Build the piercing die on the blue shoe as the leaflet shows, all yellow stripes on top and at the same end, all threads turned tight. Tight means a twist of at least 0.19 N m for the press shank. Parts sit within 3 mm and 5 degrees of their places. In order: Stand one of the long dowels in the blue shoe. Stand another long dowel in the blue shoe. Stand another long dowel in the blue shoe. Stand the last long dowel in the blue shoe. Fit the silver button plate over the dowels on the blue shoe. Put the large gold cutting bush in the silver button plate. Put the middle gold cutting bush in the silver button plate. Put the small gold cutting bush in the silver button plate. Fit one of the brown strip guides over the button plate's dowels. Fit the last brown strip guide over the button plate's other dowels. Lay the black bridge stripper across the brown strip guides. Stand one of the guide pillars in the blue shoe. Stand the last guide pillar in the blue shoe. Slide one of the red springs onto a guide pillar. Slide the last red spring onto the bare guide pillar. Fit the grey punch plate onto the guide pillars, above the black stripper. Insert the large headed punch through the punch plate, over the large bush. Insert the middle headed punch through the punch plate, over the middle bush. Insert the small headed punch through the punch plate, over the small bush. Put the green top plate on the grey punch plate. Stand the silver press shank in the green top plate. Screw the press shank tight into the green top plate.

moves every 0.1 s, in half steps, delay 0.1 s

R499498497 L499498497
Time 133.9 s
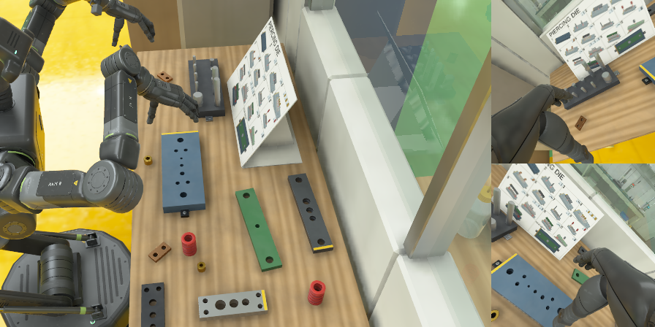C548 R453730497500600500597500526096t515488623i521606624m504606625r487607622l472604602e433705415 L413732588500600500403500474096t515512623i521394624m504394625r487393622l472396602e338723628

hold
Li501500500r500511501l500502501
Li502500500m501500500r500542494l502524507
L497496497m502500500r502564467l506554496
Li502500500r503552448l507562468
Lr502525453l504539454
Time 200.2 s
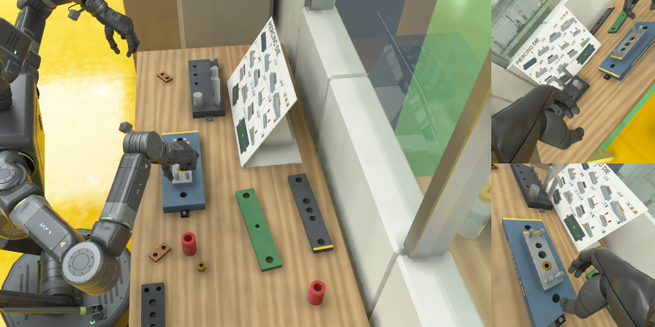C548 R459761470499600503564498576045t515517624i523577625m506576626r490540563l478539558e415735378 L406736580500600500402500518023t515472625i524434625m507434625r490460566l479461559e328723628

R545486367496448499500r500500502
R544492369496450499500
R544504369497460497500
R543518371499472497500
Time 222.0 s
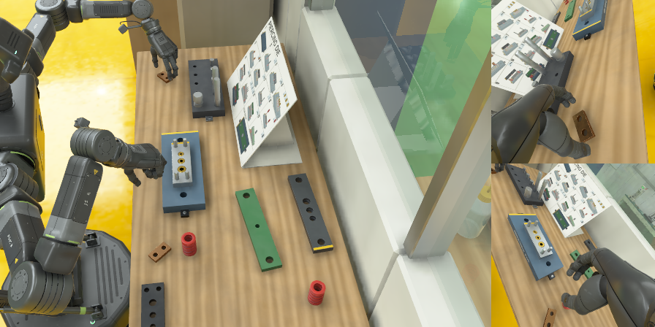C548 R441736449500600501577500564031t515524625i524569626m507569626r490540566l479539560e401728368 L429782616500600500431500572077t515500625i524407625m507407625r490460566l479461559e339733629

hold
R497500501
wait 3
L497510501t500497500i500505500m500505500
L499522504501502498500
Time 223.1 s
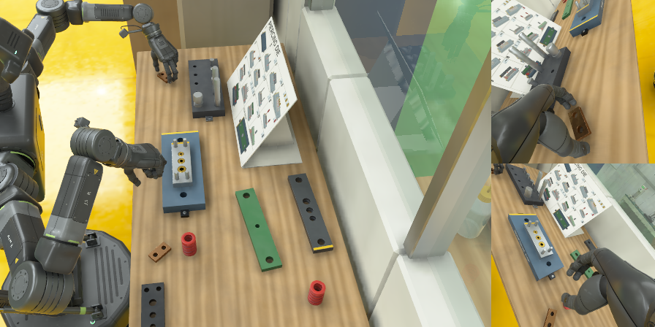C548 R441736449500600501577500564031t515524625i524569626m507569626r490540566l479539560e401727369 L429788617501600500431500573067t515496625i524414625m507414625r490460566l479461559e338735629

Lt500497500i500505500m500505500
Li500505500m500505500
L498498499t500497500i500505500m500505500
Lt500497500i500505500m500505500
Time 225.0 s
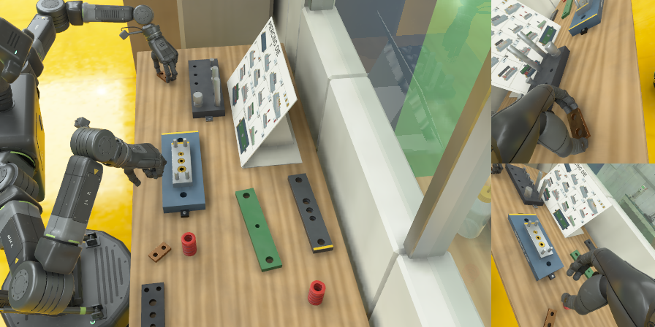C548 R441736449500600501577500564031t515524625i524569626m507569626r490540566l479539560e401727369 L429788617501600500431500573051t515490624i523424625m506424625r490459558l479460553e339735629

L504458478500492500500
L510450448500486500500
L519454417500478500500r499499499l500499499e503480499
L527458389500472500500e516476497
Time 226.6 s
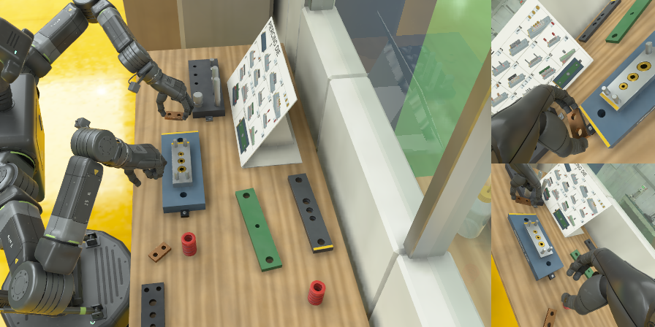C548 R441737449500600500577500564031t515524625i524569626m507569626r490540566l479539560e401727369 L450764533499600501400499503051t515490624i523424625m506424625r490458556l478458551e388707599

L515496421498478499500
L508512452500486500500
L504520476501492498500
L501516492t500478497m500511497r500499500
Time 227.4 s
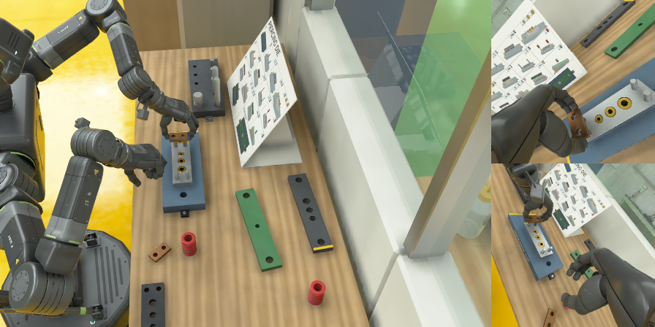C548 R441736449500600501577500564031t515524625i524569626m507569626r490540566l479539560e401727369 L454767517500600500401500488050t514490624i523424625m506424625r490457556l478458551e397706587

L498498499503498499500
L498496499503496497500
L498494499503496497500
L497498501503498499500
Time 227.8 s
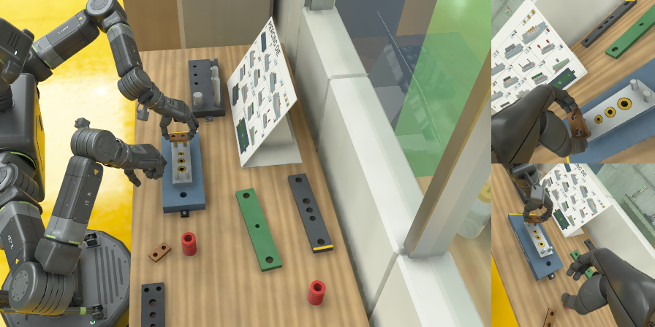C548 R441737449500600501577500564031t515524625i524569626m507569626r490540566l479539560e401727369 L454767517501600501401501486050t514490624i523424625m506424625r490457556l478458551e398706585

L497504501
L497508501
L497508501
L497508501
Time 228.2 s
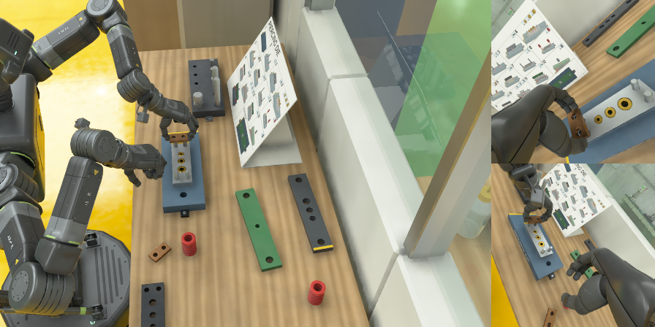C548 R441737449500600501577500564031t515524625i524569626m507569626r490540566l479539560e401727369 L454768517501600502401501486050t514490624i523424625m506424625r490457556l478458551e398706585

L497508501
L497510501
L497514503
R499498502 L497516503
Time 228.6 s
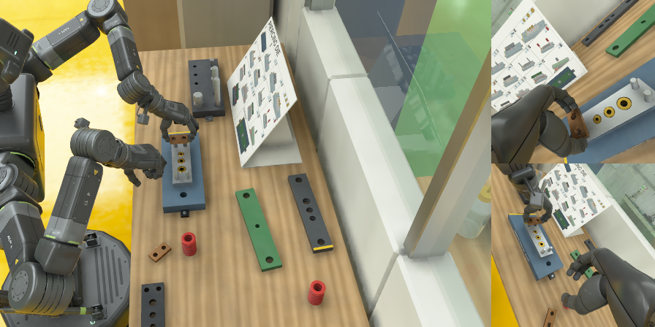C548 R441736449500600501577500564031t515524625i524569626m507569626r490540566l479539560e401727369 L454769517502600502401502486050t514490624i523425625m506424625r490457556l478458551e398707585

R499498502 L499498502500500500500t503478497
L497494503
L497494503500500500500
hold
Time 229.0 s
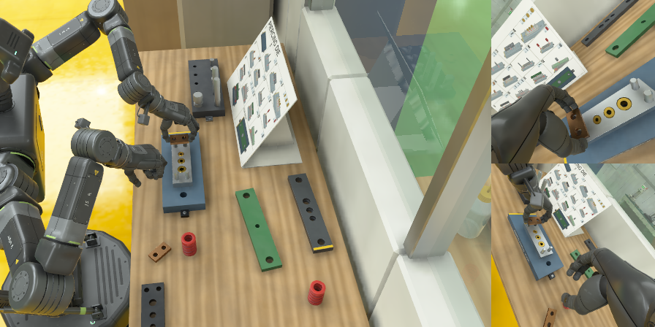C548 R441737449500600501577500564031t515524625i524569626m507569626r490540566l479539560e402727369 L454769517502600502401502486050t515490624i523425625m506424625r490457556l478458551e398707585

hold
hold
L496498501
L496504501
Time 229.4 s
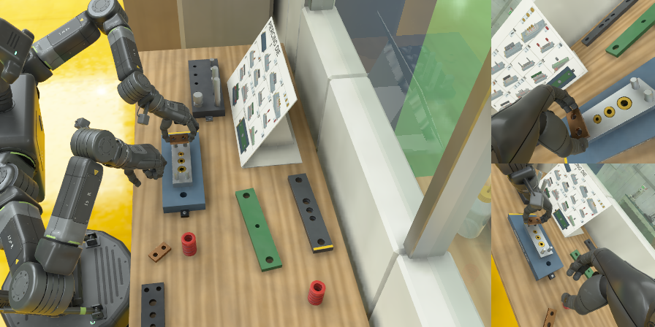C548 R441736449500600501577500564031t515524625i524569626m507569626r490540566l479539560e401727369 L454769517501600502401502486050t515490624i523425625m506424625r490457556l478458551e398707585

L495508502
L495510502
L497514503
L497518503
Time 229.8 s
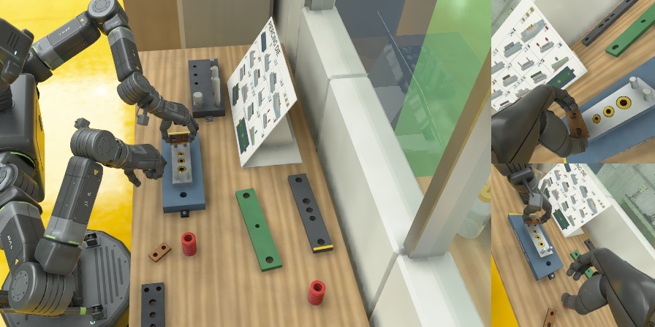C548 R441736449500600501577500564031t515524625i524569626m507569626r490540566l479539560e401727369 L454770517502600502401502486050t515490624i523424625m506424625r490457556l478458551e399708585

L495520502
L496516501
L496516501
L496520501
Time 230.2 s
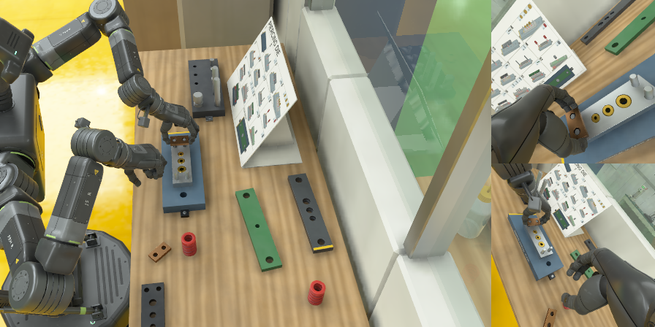C548 R441736449500600501577500564031t515524625i524569626m507569626r490540566l479539560e401727369 L454773517502600502401502486050t514490624i523424625m506424625r490457556l478458551e399709585

L496518499
hold
hold
hold
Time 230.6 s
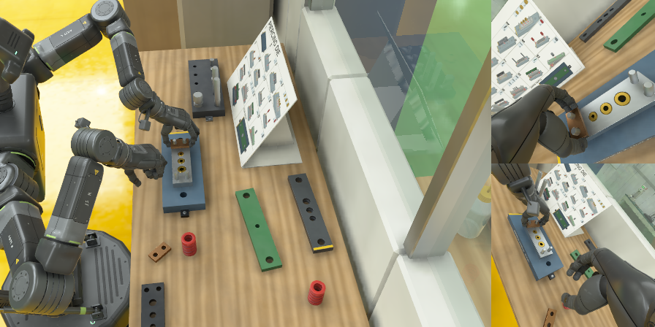C548 R441736449500600501577500564031t515524625i524569626m507569626r490540566l479539560e401727369 L454775517502600502401502486050t514489624i523424625m506424626r490457556l478458551e400710585

hold
L497496501
hold
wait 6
R500526487500496500500 L496498501500498500500t502481498i500510498m499511497
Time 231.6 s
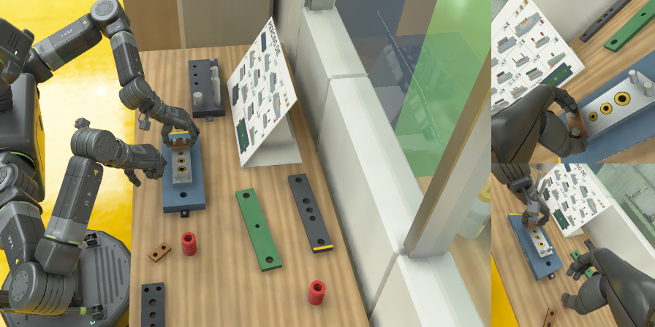C548 R441736449500600501577500564031t515524625i524569626m507569626r490540566l479539560e401727369 L454775517501600502401502486050t514490624i523424625m506424626r490457556l478458551e400710585

R504556470500494500500t500495500i500505500m500505500 L494502498t501491500i500505500m500505499
R508590452500490500500t500489500i500511500m500511500 L494500498t500501500i499500500m500499500
R512610443500488500500t500484500i500516500m500516500 L494494498502502501500i499499500
R514624437500486500500t500482499i500518499m500518499 L496476501t501502500i500499500m500499500
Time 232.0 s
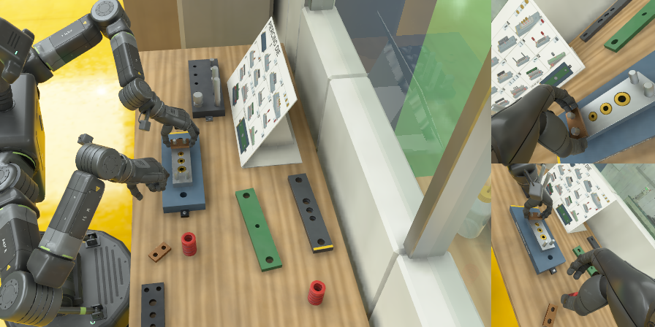C548 R443750442500600501574500568044t515517625i524577626m507577626r490540566l479539560e388734362 L454775517501600502401502485053t514490624i523423625m506422626r490457556l478458551e400710585

R511622438499486497500t500486499i500514499m500514499 L494456504500502500500t500503500i500499500m500499500
R508604452499490497500t500491500 L484440522498504499500t500504500i500497500m500497500
R506588464498492499500t500496500 L467432546500508500500t500506500i500490500m500490499r500502503l501502504
R505564480e478506496 L449436571500510500500t501503500r500502506l500501503e434472572
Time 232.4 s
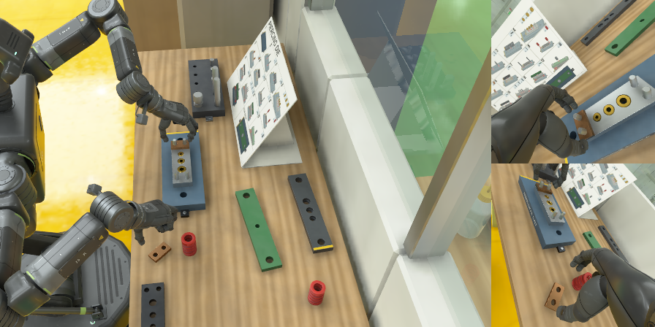C548 R446774430500600500568500574077t515501624i524593625m507593625r490540566l479539560e375736358 L452766519501600502401502488059t514494624i523420625m506419626r490457556l478458551e394706590

R501544492501498498500 L434444589499512502500t501501500r500501504l501502506e414480586
R498520499501498498500 L427450597497514501500r500500502l500501503
L425454599497514501500t500499500r500500502l500500503
R498498499 L424456600499514502500l500500502
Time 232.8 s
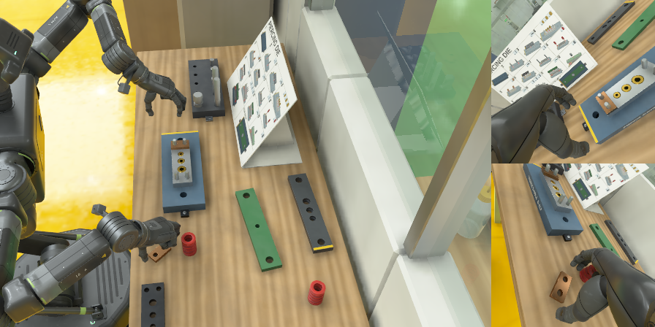C548 R446782428500600500566500575078t515500624i524593625m507593625r490540566l479539560e373737358 L439755537502600501400502496069t515496624i523412625m506411625r490459561l478461556e375705610

L427458599501514503500r500500502
L427456599499516502500r500500502e374532563
R499498502 L426456601499516502500r500500502l501500501
L427458599499514502500r500500502l501500501
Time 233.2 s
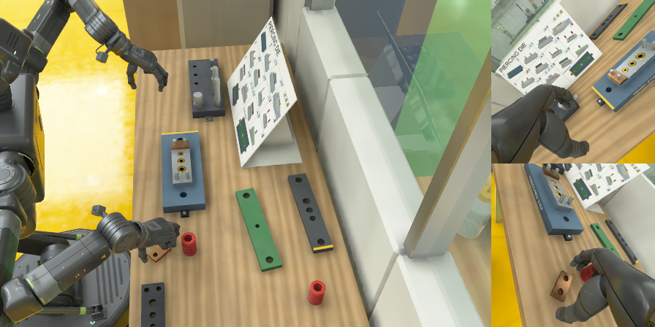C548 R446782428500600500566500575078t515500624i524593625m507593625r490540566l479539560e373737358 L424746557501600501400501507068t515495624i523412625m506411625r490459564l478461558e349712623

L431460592499514502500
L443466577499512504500
L455472562501508503500r500501501
L469480544501506503500
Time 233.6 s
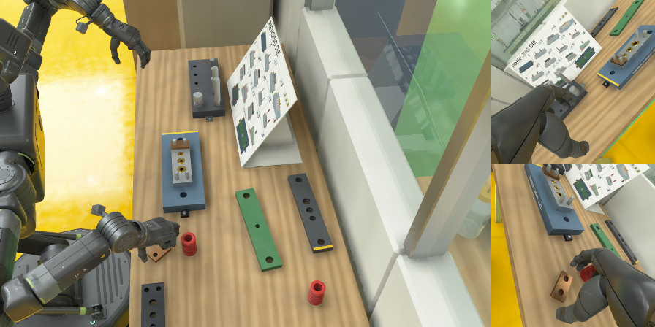C548 R446782428500600500566500575078t515500624i524593625m507593625r490540566l479539560e373737358 L410739574501600500401501516068t515495624i523412625m506411625r490459565l479461559e331721628

L479486531
L490492518499502502500
hold
hold
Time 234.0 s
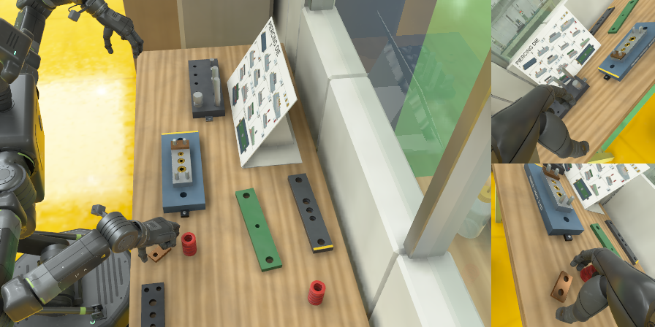C548 R446782428500600500566500575078t515500624i524593625m507593625r490540566l479539560e373737358 L406736580500600500402500518068t515495624i523412625m506411625r490460566l479461559e328723628

L500500500
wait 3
R501498503 L501500503
hold
L501500503
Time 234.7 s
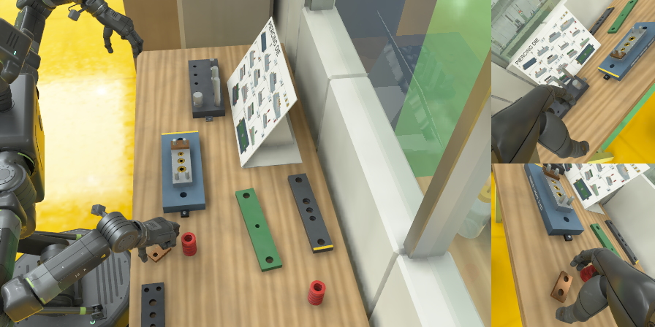C548 R446782428500600500566500575078t515500624i524593625m507593625r490540566l479539560e373737358 L406736580500600500402500518068t515495624i523412625m506411625r490460566l479461559e328724628

hold
hold
R501512503t500506500i499494500m500495500
R501524504
R499530504i500494500m500495500
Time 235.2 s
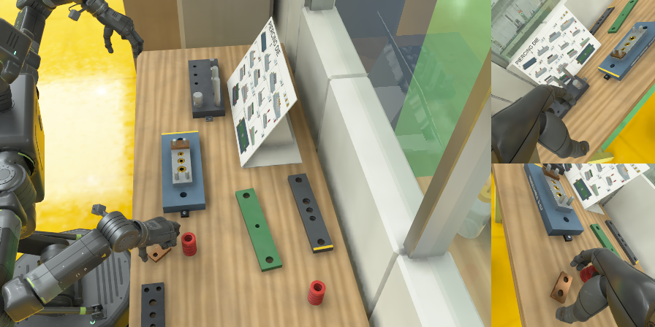C548 R446784429500600500566500575073t515503624i524590625m507591625r490540566l479539560e374737358 L406736580500600500402500518068t515495624i523412625m506411625r490460566l479461559e328724628

R499528504t500505500i500494500m500495500
R499518502t500505500i500494500m500495500
Rt500505500i500494500m500495500
Rt500505500i500495500m500495500
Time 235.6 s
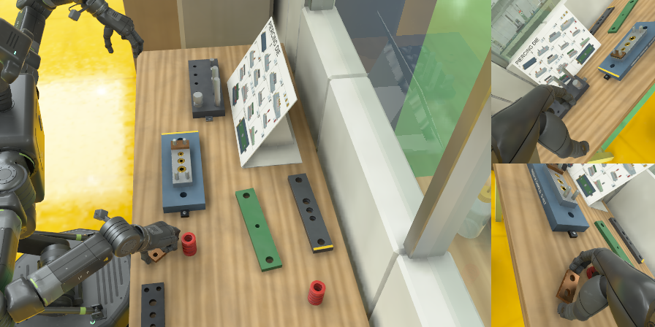C548 R446788429500600500566500575060t515509624i524583625m507585625r490540566l479539560e374737358 L406736580500600500402500518068t515495624i523412625m506411625r490460566l479461559e328724628

Rt500505500i500495500m500495500
Ri500501500m500495500
Rt500499500i500501500m500495500
Rt500503500i500498500m500499500
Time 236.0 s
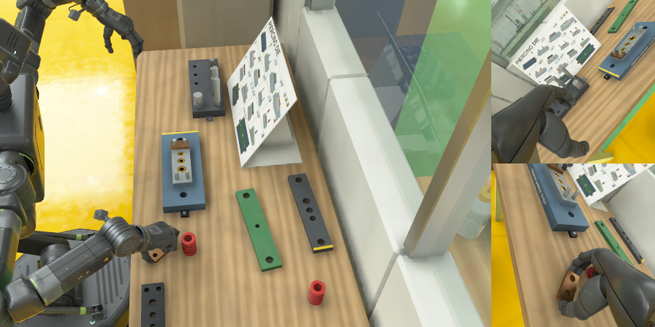C548 R446788429500600500566500575054t515511624i524581625m507580625r490540566l479539560e374737358 L406736580500600500402500518068t515495624i523412625m506411625r490460566l479461559e328724628

Rt501511499i500494500m500496499r500500498l500501498
Rt501520497i499490499m500493498r500500497l501500497
Rt501522497i499490499m499491498
Rt501522497i499488499m499490498r500500497l501501497
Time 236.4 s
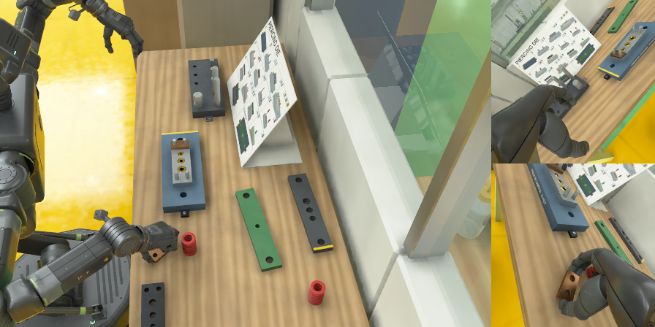C548 R446788429500600500566500575051t515513624i524579625m507579625r490540563l479539558e374737358 L406736580500600500402500518068t515495624i523412625m506411625r490460566l479461559e328724628

R501488503500502500500t501521497m499489498r500500497l501501497
R503468510500506500500
R508452532500514500500r500500497l500500498
R513444560500522500500
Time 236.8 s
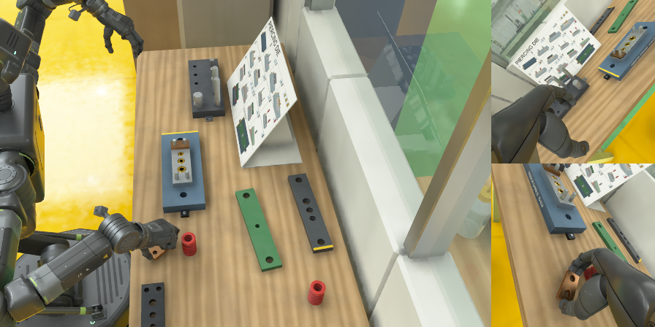C548 R447783432500600500569500572051t515513624i524579626m506579625r490540560l479540554e376736359 L406736580500600500402500518068t515495624i523412625m506411625r490460566l479461559e328724628

R517446589500532500500i499489498m500490498r500501497l500500498
R523448608500540500500
R525450621500544500500
R525452621500544500500r499501499l500501499e655474591
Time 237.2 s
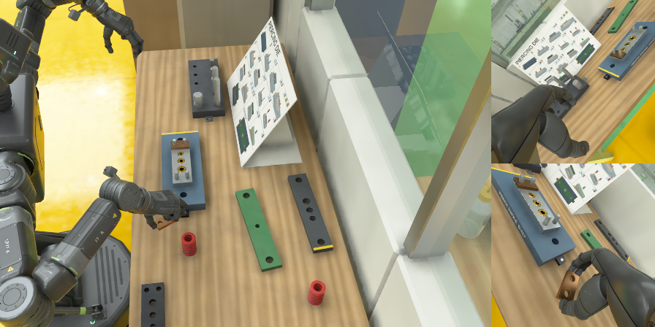C548 R451773452500600500585500552051t515513624i524579625m506579625r490541557l479540552e400736367 L406736580500600500402500518068t515495624i523412625m506411625r490460566l479461559e328724628

R525454621500546500500e650466610
R523458616500544500500e632462625
R520468607500540500500r500502499l500501499e608468625
R515480588501532498500e576474608
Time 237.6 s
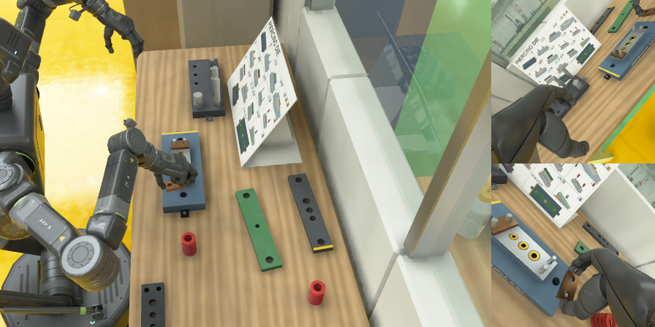C548 R456765475500600500597501524051t515513624i524579625m506579625r490542557l478541551e427728391 L407736580500600500402500518068t515495624i523412625m506411625r490460566l479461559e328723628

R510498561501522498500e548486581
R504512536500514500500e526494545
R502516513e512502521
hold
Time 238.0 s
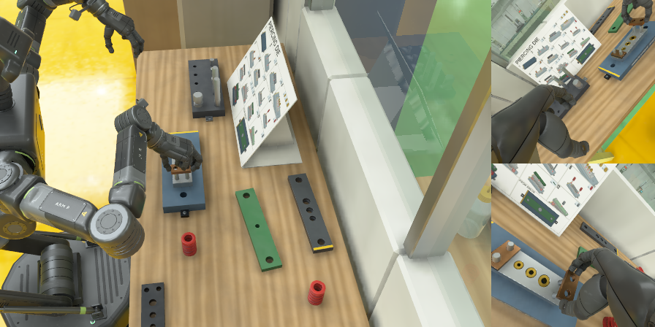C548 R458767485500600499599501513051t515513624i524579625m506579625r490543556l478542551e434727402 L407737580500600500402500518068t515495624i523412625m506411625r490460566l479461559e328724628

R500500500501500498500
hold
hold
hold
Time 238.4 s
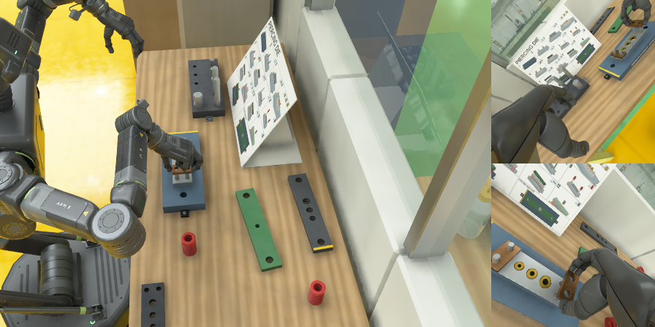C548 R458767485500600500599500513051t515513624i524579625m506579625r490543556l478542551e434727403 L407737580500600500402500518068t515495624i523412625m506411625r490460566l479461559e328724628

hold
R497498497
R496498494
hold
R497496497
hold
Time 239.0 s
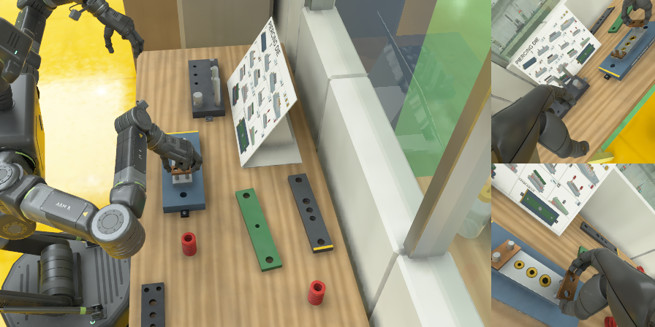C548 R457767484500600500599500513051t515513624i524579625m506579625r490543556l478542551e434727402 L407737580500600500402500518068t515495624i523412625m506411625r490460566l479461559e328724628

hold
R498496499502500501500
R499496502502502501500
R499498502
R498502499
R499504497
